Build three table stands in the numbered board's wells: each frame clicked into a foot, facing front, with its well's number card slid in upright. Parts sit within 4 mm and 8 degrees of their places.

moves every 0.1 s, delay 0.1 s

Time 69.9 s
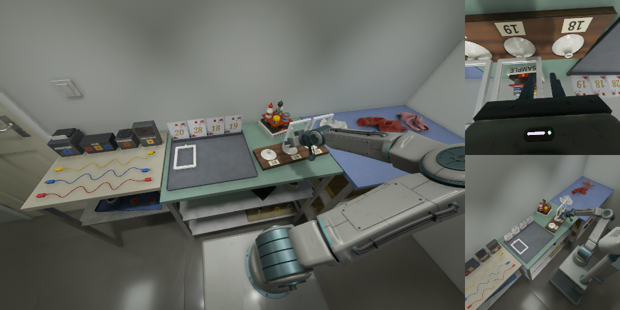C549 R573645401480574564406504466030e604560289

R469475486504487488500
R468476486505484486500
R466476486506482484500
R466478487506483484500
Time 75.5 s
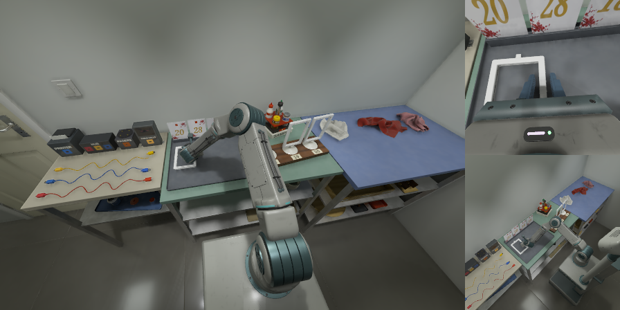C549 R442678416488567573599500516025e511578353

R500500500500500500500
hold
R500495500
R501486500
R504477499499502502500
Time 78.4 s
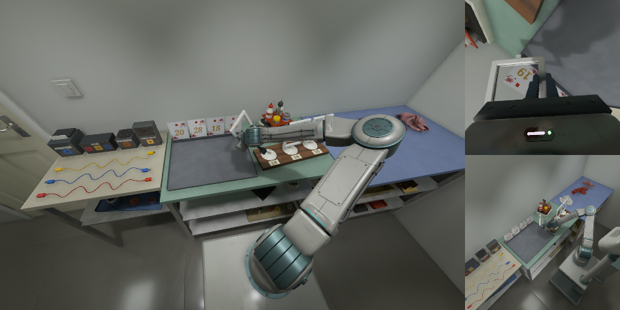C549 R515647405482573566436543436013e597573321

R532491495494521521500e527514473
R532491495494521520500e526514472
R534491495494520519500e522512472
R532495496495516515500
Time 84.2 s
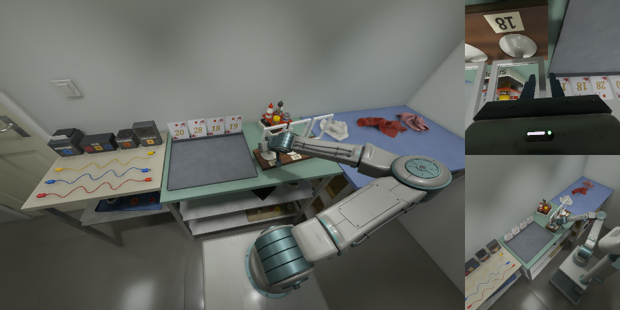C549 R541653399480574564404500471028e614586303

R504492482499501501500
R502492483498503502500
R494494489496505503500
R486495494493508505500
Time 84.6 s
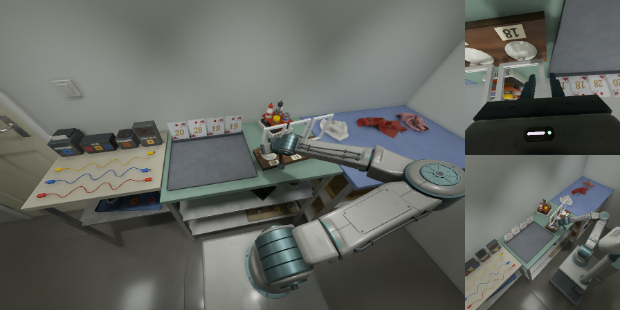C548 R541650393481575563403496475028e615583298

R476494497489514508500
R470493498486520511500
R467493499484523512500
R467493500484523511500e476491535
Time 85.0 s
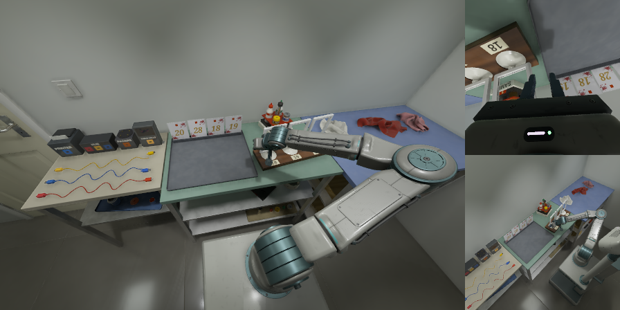C549 R530647392484584552402480503028e608578309

R468493501484524510500e473492535
R467493503484525509500e470491535
R467493505485525507500e467490534
R468493506485525506500e466491532
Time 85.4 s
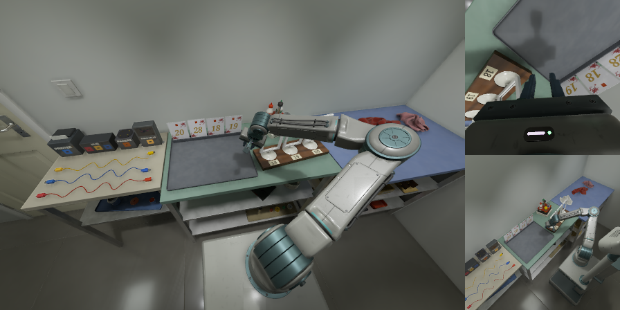C549 R516644393489592537413473542028e595574324

R469493507486526506500e464492530
R469493508486527505500e463494529
R469493509487527503500e461496528
R469492510487527502500e459498527
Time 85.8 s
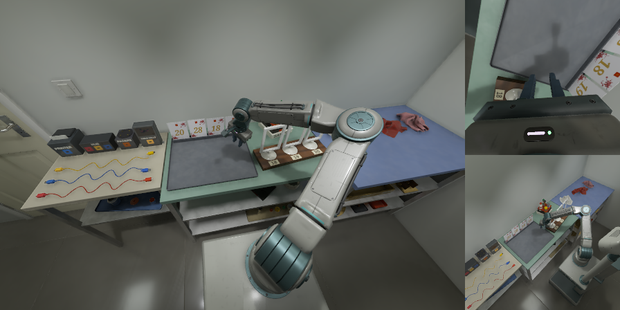C549 R503641396494598520439480576028e579571336

R470493511487528500500e458499525
R471493512488527499500e457501524
R470493512490523499500e458503521
R472493513492518499500e461505517
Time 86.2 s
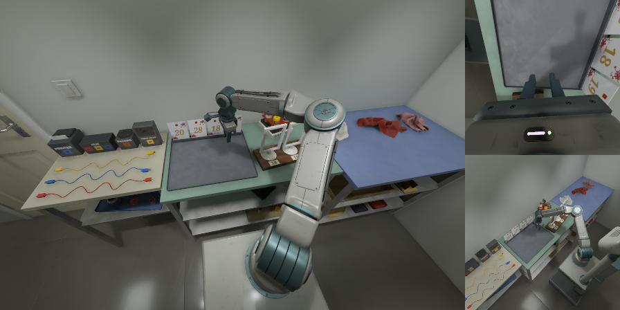C549 R490638401499600504472496596028e562572347

R477494512496511499500e470506513
R484496509e480504508
R492498505
hold
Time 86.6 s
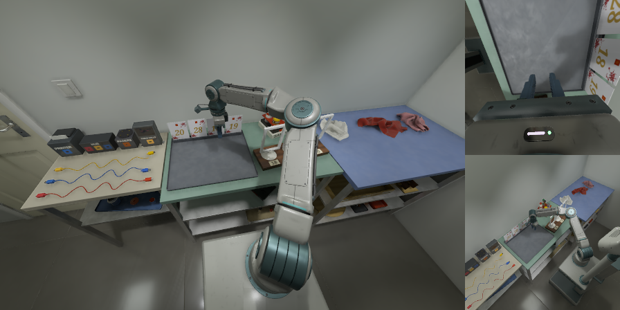C549 R483636405500600500482500598028e552573350

hold
hold
hold
B501500500
B509500500
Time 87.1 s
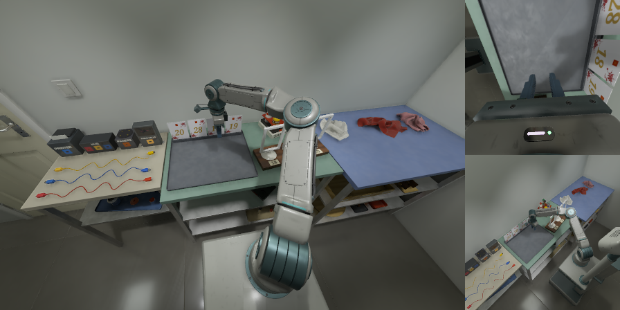C549 R483636405500600500481500598028e552573350

B523500500
B539500500
B550500500
B556500500
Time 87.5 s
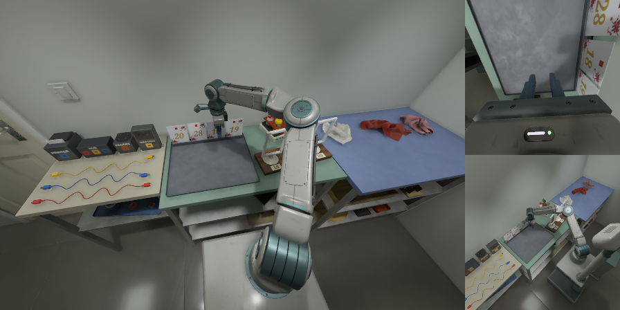C549 R483636405500600500481500598028e552573350

B555500500
B549500500
B537500500
B522500500
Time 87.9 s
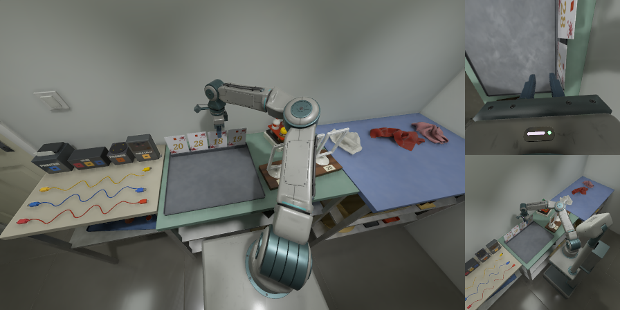C549 R483637405500600500481500598028e552573350

hold
hold
hold
hold
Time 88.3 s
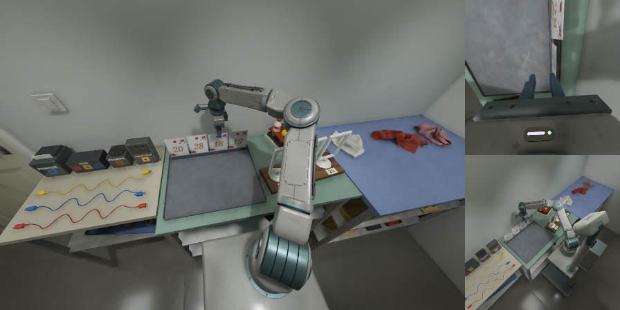C548 R483636405500600500481500598028e552573351

hold
hold
R498501506
R496503513
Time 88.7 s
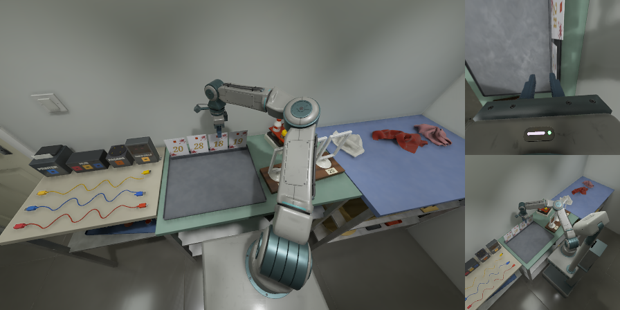C549 R482636406500600500481500598028e551573351

R495505519
R495506520500501500500
R496510516
R497513510e493512507
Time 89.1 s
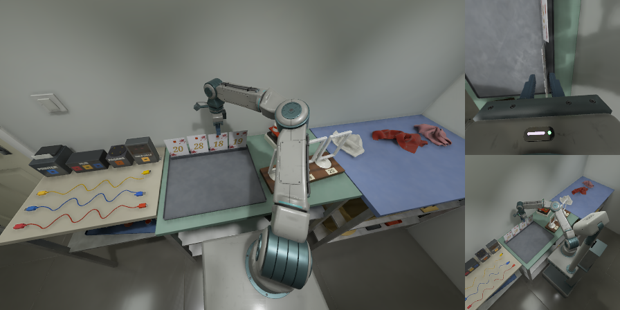C549 R480639413500600500482500598028e546577354

R499513504e499510505
R500512501
R500507500
hold
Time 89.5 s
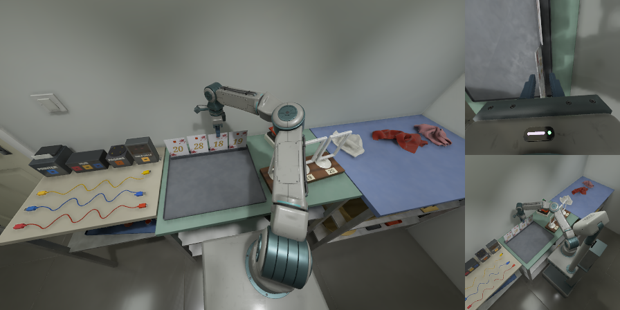C549 R480644414500600500482500598028e546580355

R500500500
hold
hold
R500500500500500500472
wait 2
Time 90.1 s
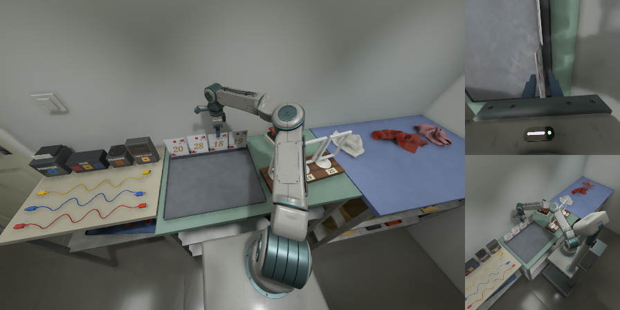C549 R480644414500600500482500598000e546580355

hold
R500494500
R500485500
R500478497
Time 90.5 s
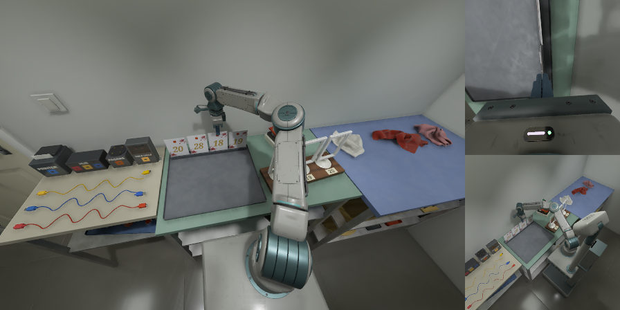C549 R480641414500600500482500598000e545579355

R501475493
R505474487e507485492
R509473480500500499500e515483488
R517475478500499499500e520482486
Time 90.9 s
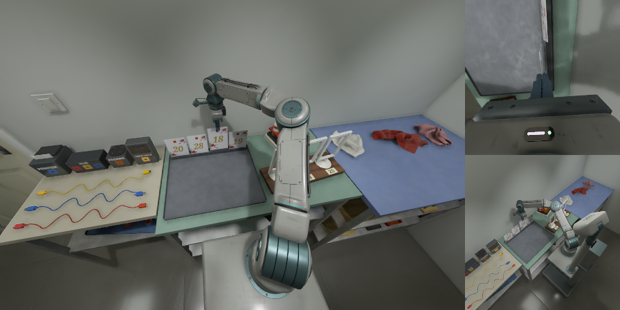C549 R482631409500600500482500598000e548572351

R524477482500498499500e523482483
R534476484500498498500e527481480
R544471483500498497500e531479475
R550467481500498497500e534478470
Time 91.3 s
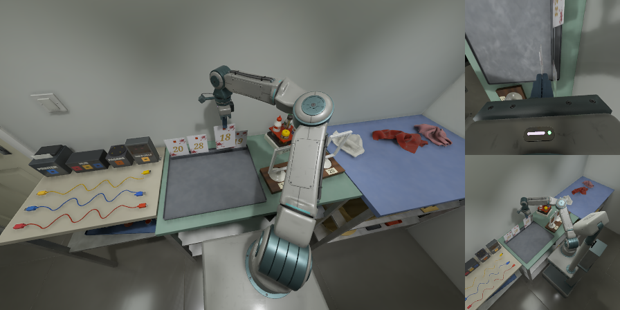C549 R496620402503600501480500598000e560564342

R553466481500498497500e534479467
R553466481500497497500e532480465
R553465480500497497500e530482463
R553465480500497497500e527484463
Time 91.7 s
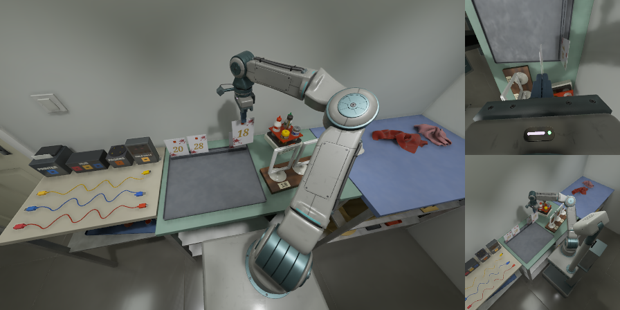C549 R518605393506600502476499597000e573555328

R553465480500497497500e525487463
R552466481500498497500e522489465
R549468482500498497500e514485462
R544471484500498498500e506481463
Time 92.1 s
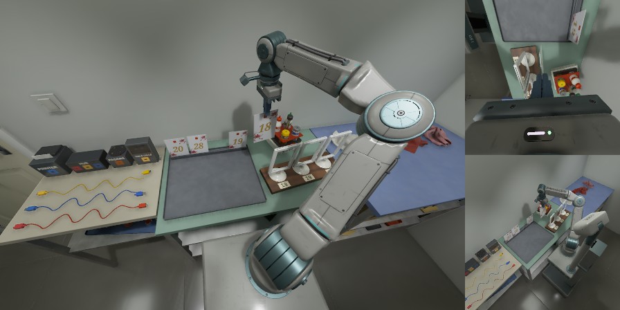C549 R540591385510599503472499596000e582550312

R537475486500499498500e499480466
R529481489e496484474
R521487492
R512492495
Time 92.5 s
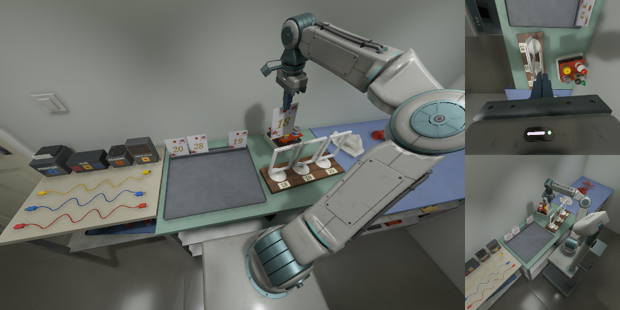C549 R553582380511599504471500596000e582543300

R505496499
R501499500
hold
R500500500
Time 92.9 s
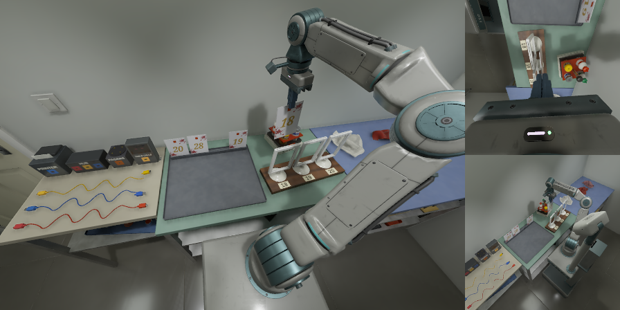C549 R554581380512599504471500596000e582543299

hold
hold
R502500492500499500500
R504501483
R506501477
